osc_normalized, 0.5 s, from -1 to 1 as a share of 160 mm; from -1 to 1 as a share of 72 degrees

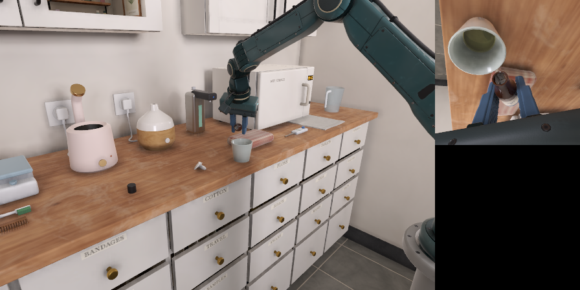R 355 -502 88, -3 -38 -92, 96 -28 8, 25. Camera 383 370 350, 5 -94 -34, -100 -5 0

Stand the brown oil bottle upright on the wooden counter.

[0.671, 0.385, -0.023, 0.216, -0.332, -0.096, 1.00]
